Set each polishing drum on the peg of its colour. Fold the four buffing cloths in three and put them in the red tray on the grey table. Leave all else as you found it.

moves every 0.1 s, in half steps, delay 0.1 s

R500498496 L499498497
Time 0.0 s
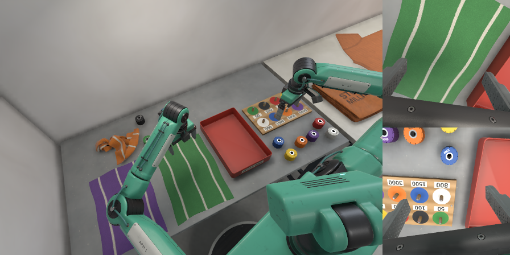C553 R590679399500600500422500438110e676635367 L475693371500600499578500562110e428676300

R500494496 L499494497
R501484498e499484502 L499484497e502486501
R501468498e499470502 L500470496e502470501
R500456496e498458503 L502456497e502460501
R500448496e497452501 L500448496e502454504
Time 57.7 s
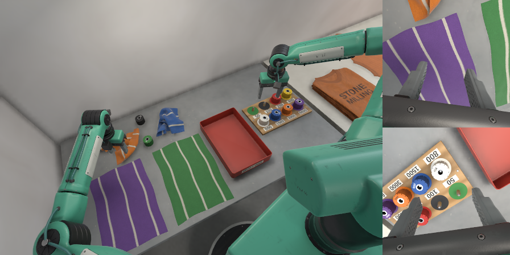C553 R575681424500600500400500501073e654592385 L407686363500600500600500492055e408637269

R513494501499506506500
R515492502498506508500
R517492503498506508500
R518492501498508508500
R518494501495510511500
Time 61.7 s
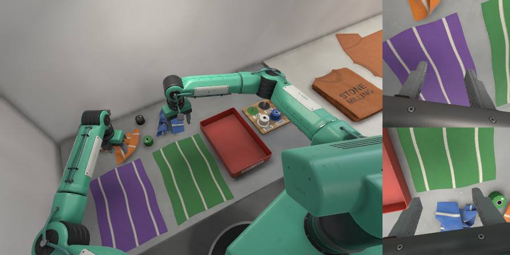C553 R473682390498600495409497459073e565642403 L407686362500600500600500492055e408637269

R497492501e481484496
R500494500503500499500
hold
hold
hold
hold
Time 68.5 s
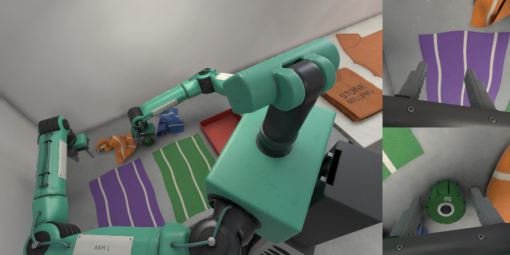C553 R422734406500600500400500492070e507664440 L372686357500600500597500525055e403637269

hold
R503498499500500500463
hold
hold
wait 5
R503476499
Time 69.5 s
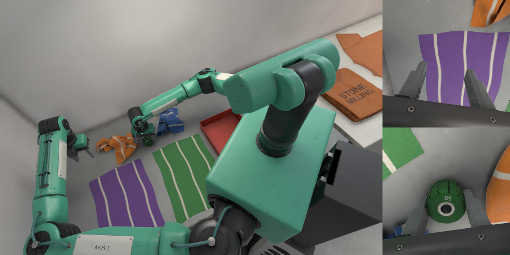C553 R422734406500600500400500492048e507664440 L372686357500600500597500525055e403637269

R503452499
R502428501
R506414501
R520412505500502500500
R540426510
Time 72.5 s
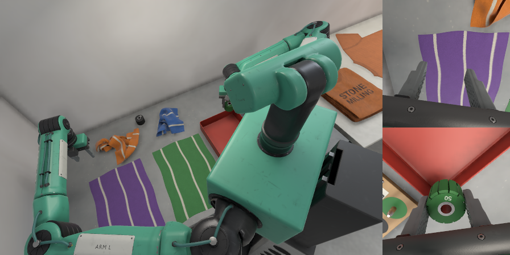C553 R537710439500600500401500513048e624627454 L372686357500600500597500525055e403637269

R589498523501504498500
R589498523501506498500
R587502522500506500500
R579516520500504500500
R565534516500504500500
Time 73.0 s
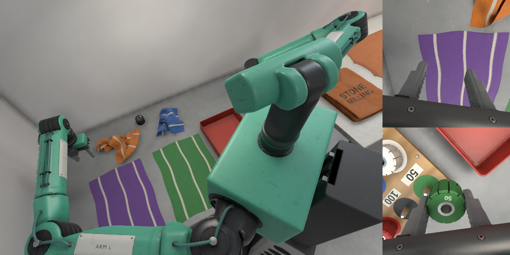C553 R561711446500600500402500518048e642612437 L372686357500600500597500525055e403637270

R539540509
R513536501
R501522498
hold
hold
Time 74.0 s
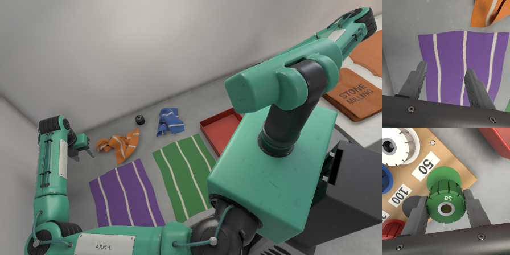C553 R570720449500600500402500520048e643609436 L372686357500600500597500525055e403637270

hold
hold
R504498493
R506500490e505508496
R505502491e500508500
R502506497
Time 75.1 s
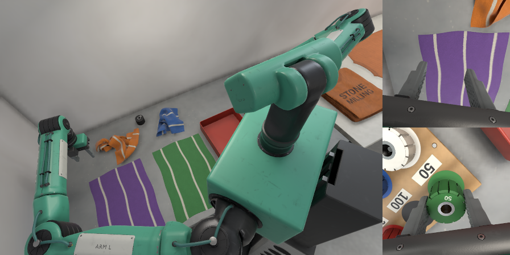C553 R571724448500600500402500520048e642611437 L372686357500600500597500525055e403637270

R499516497
R499514497
R500512496
R500508496
hold
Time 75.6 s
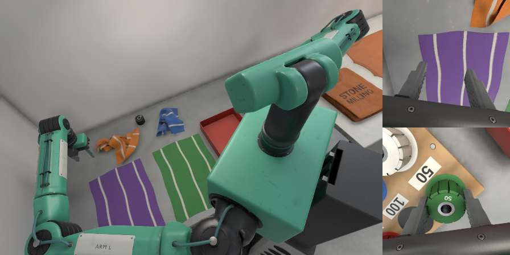C553 R571729448500600500402500520048e640613440 L372686357500600500597500525055e403637270

hold
hold
R499498497500500500520
hold
hold
hold
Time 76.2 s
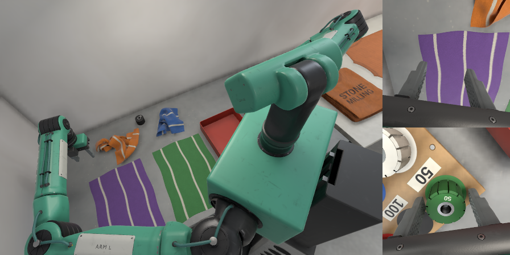C553 R570729447500600500402500520068e640613440 L372686357500600500597500525055e403637270

hold
hold
R502474497
R499448497
R490424497e523480470
R476418497500498500500e519492476
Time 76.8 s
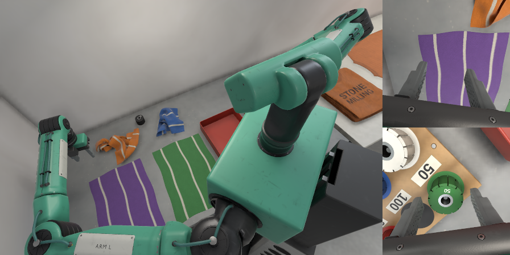C553 R570722447500600500402500520068e642611437 L372686357500600500597500525055e403637270

R447440496500494500500e495518511
R418470497500492500500
R401490498498490499500
R399498497500490500500
R400498495502490501500
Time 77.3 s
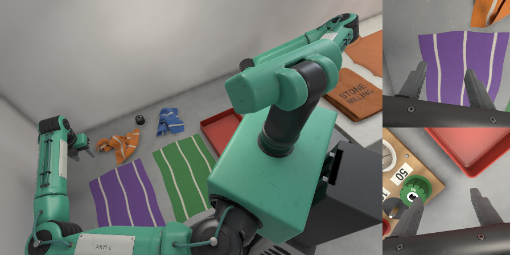C553 R551712447500600499401500513068e637617443 L372686357500600500597500525055e403637270

R401496494502490501500
R399496493500490500500
R400498495500490500500
R400498495500492500500
R400496495502492501500e403544540
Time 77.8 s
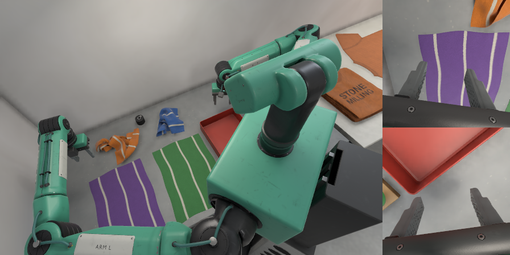C553 R523712446500600500400500504068e615634459 L372686357500600500597500525055e403637269

R401498494502490501500
R401496494502490501500
R401498494500490500500
R400496495502490501503
R400496495501490503500
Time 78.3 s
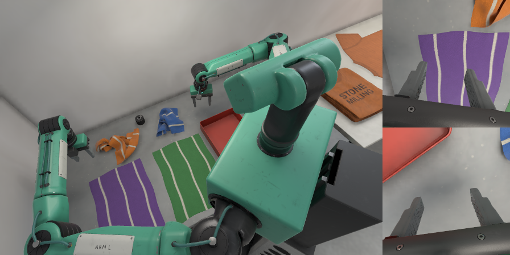C553 R496712445501600499400501496069e588645467 L372686357500600500597500525055e403637269

R400496495501490503500
R403498495500490500500
R403498495500490500500
R400496495502492501500
R400496495502492501500
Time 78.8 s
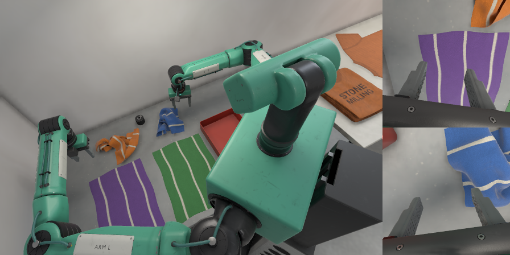C553 R469712445500600499401500486071e561651467 L372686357500600500597500525055e403637269

R403498495502490501500
R403498495502490501500
R402498496502490501500
R402496496501490503500
R402496496501490503500
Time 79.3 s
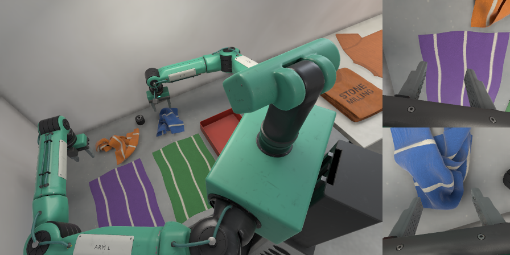C553 R441712444501600500403501478071e534653460 L372686357500600500597500525055e403637269

R402496496502490501500
R402496496502490501500
R403500495501492503500
R410514497501492503500
R425532497502492501500
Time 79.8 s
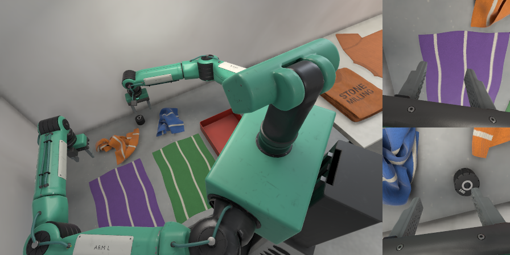C553 R414712443500600499405500469071e509651446 L372686357500600500597500525055e403637269

R456542499
R488540500
R505524503
R506508501
hold
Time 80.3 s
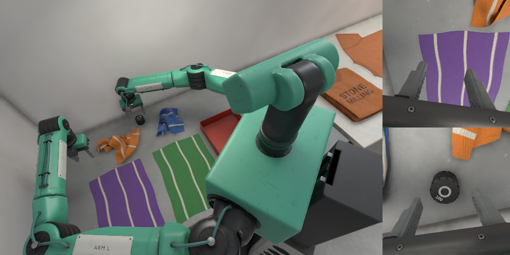C553 R406721443500600500406500467071e498653435 L372686357500600500597500525055e403637269

hold
hold
hold
R504496500
R506496501
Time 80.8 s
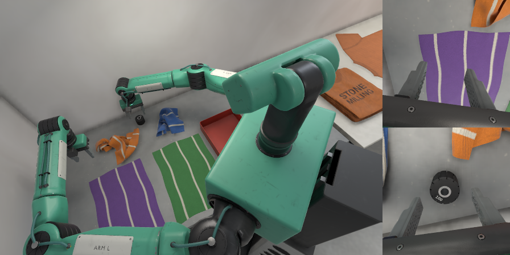C553 R406721443500600500406500467071e498653435 L372686357500600500597500525055e403637269

hold
R504498500
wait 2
R503508499
R503518499500500500497
R504528500
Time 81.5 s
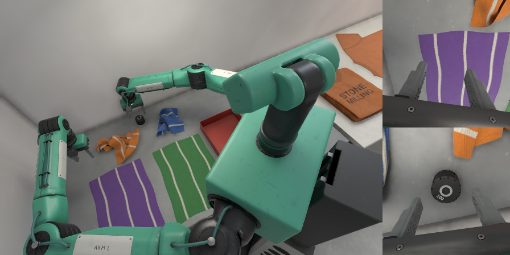C553 R406722443500600500406500467071e498654435 L372686357500600500597500525055e403637269

R504536500
R504540500
R503538499
R503528499
R504520498
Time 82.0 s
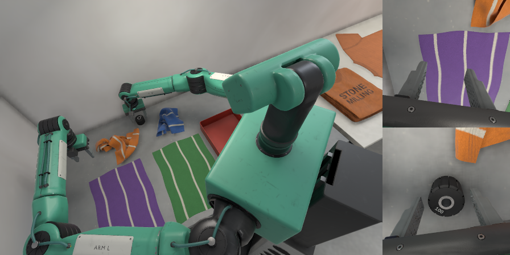C553 R406731444500600500406500467068e497658432 L372686357500600500597500525055e403637269

hold
hold
hold
hold
R503498499499500502465
hold
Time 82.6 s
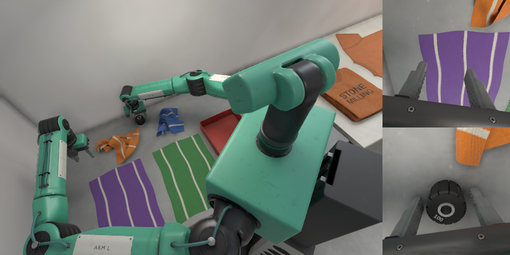C553 R406734443500600500406500467068e497659431 L372686357500600500597500525055e403637269

hold
hold
hold
hold
R503476499
R504452500
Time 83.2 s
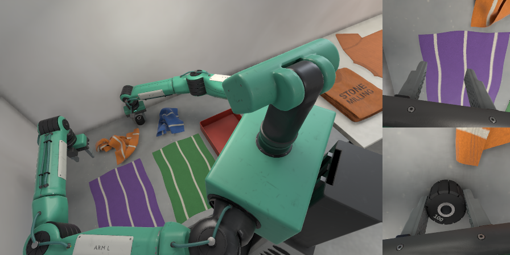C553 R406734443500600500406500467048e497659432 L372686357500600500597500525055e403637269

R504426500500500500500
R507412500
R521410501500502500500
R539424501500504500500
R563454503498506499500
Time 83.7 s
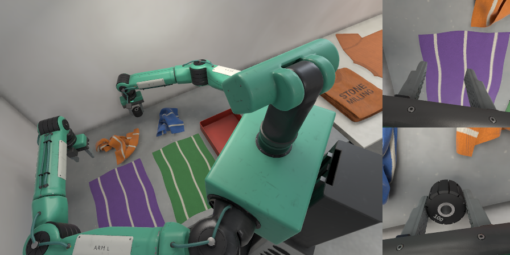C553 R409714444499600500405500467048e501651439 L371686357500600500597500525055e403637269

R585480507498508499500
R595496506498510499500
R596498507498510499500
R596500504498508499500
R596502504500508500500
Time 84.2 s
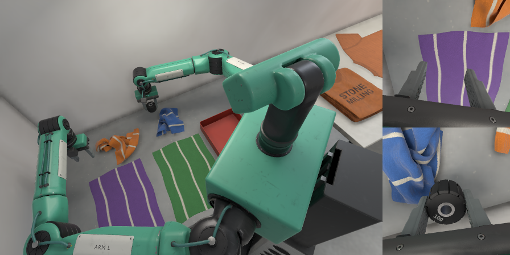C553 R431710445500600500403500475048e521650455 L372686357500600500597500525055e403637269

R595500506500510500500
R595500506498510499500
R595500506498510499500
R595500506498510499500
R596502504499510497500
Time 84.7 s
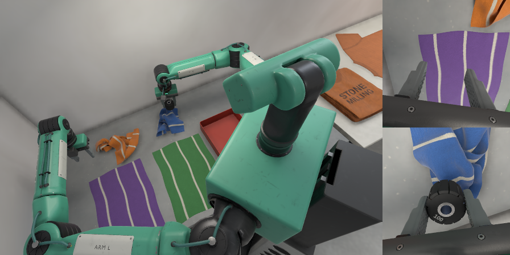C553 R456710447499600500401499483048e545651464 L372686357500600500597500525055e403637269

R596500504501508498500
R594500503500508500500
R593500505498510499500
R593500505498510499500
R593500505500510500500
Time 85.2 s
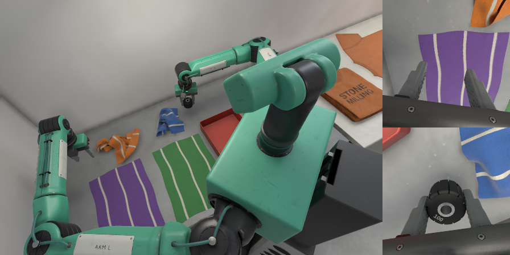C553 R482710449500600500400500492048e569648468 L372686357500600500597500525055e403637269

R593498505500510500500
R594498503498508499500
R594498503498508499500
R593498505500510500500
R593498505501510498500
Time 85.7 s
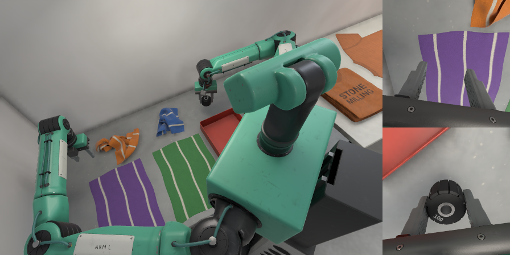C553 R509710451499600500400499501048e600640465 L372686357500600500597500525055e403637269

R594498503501508498500
R592498502500508500500
R592498502498510499500
R591498504498510499500
R593498505500510500500
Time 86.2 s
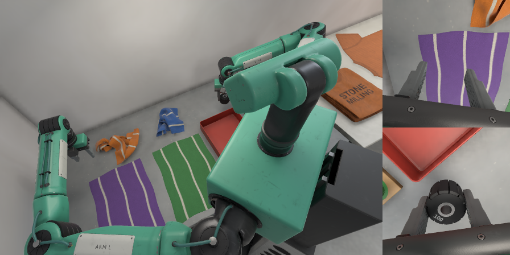C553 R532710452500600500400500509048e619631457 L372686357500600500597500525055e403637269

R593498505500508500500
R592498502500508500500e564452445
R592498502500510500500e559454442
R591496504500510500500e556454438
R592498502499508497500e548456440
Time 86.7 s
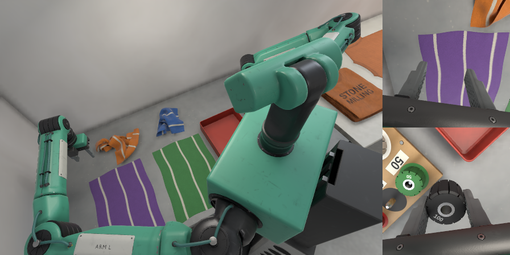C553 R557710454499600500402499518048e638616442 L372686357500600500597500525055e403637269

R592498502499508497500
R593498505500510500500
R591500504500510500500
R581516502500508500500e521476457
R567534501500506500500e511492478
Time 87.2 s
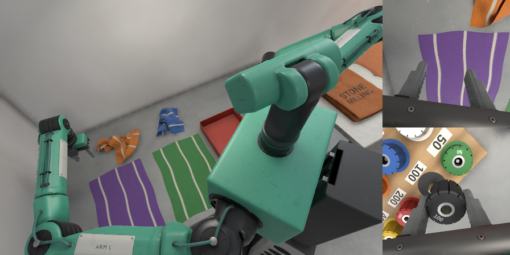C553 R582711455500600500403500526048e650603425 L372686357500600500597500525055e403637270

R539540501e498504503
R514536499501502498500e490512520
R499522497
hold
hold
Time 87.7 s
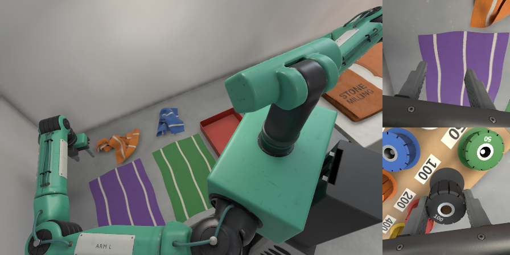C553 R589720456500600500404500528048e650604424 L372686358500600500597500525055e403637270

R502496497
hold
hold
R499498497
R498498496
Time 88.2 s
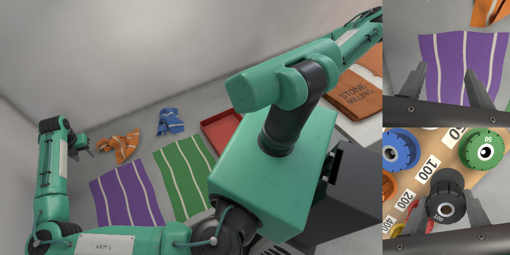C553 R589720456500600500404500529048e650604424 L372686357500600500597500525055e403637270

hold
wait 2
R500498500
hold
R500502500
R501508498
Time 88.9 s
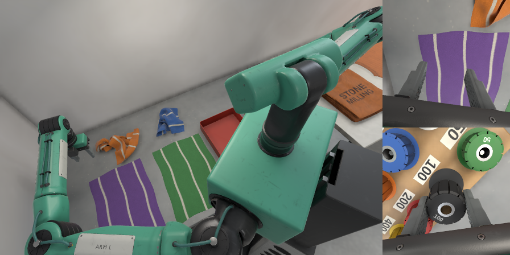C553 R588720456500600500404500528048e650604425 L372686357500600500597500525055e403637270

R501512498
R501514498
R500514496
R500516496
R501516498
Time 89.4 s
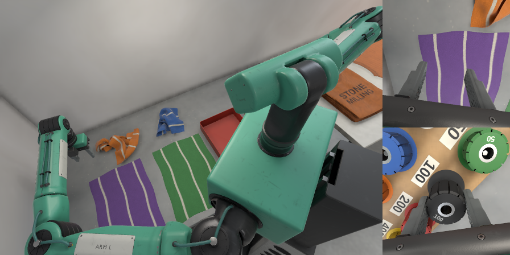C553 R588724456500600500404500529048e649605427 L372686357500600500597500525055e403637270

R501514498
R499514497
R499514497
R501508498
hold
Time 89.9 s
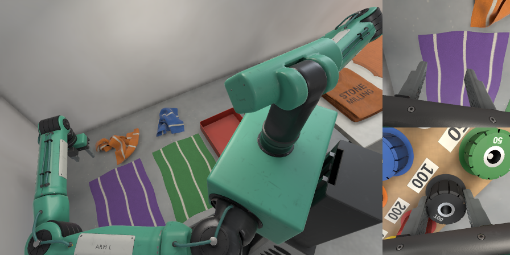C553 R588729456500600500404500529048e647607430 L372686357500600500597500525055e403637270

hold
hold
hold
R499498497500500500520
hold
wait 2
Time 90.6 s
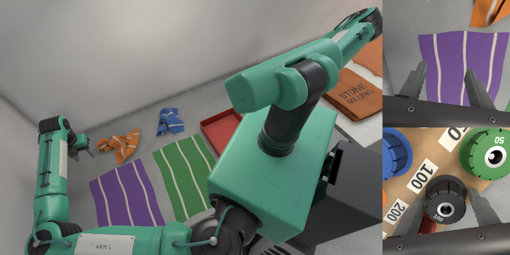C553 R588730456500600500404500528068e646608431 L372686357500600500597500525055e403637270

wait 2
R501474498e512492484 L500502496500504500500
R499446497e520484468 L499506495500510500500
R494422494e523474458 L497510493500514500500
R486412489500502500497e520472459 L495512492500518500497
R458430477500506500497e506490487 L494514494500518500500
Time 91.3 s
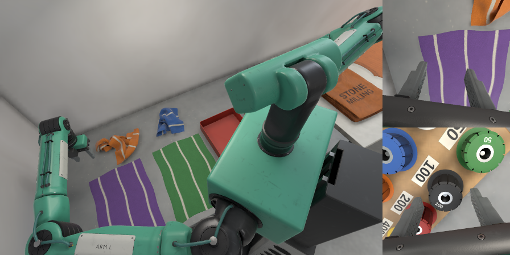C553 R588720456500600500404500528068e650604424 L371688357500600500598500519055e403638269

R429456466500510500500e489512522 L494514494500518500500
R412480460500512500500e481532547 L493514496500520500500
R409492457500514500500 L494514494502520501500
R408498456502514501500 L497512493502518501500
R409498454502512501496 L495512492500518500500
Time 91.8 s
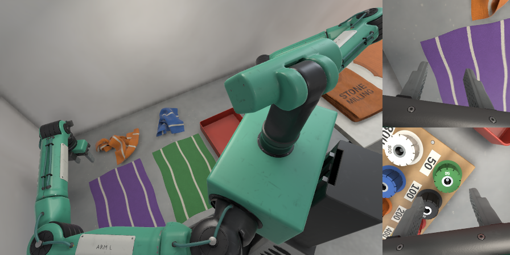C553 R569709447500600500407500537065e647608430 L370692356500600500600500501052e403639269

R409498454500512500500 L495512492500520500500
R406498455499512502500 L494514494500520500497
R406496455499512502500 L494514494500518500500
R409496454500514500497 L497514493500518500500
R408498456502514501500 L497512493500520500500
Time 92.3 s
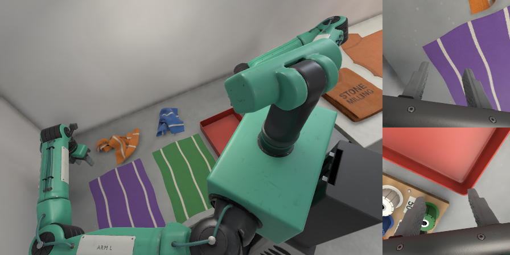C553 R544709435500600500412500548061e630623450 L368696355500600500599500483049e403641269

R408498456502512501500 L495512492500520500500
R409498454500512500500 L495512492500518500500
R409496454500512500497e378556543 L495512492502518501500
R408496456500514500500 L496512495502520501500
R408496456501514503500 L497512493500520500497
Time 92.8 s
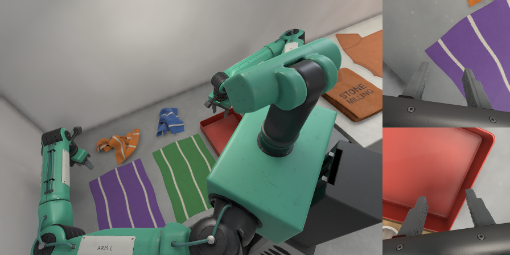C553 R518709424500600500419500558055e600641465 L367700354500600500594500466049e404643268

R409500454499512502500 L495514492500518500500
R409498454500512500496 L495514492500518500500
R408496456502512501500 L496514495500518500500
R408496456502512501500 L496512495500520500500
R409498454500514500500 L497512493500520500500
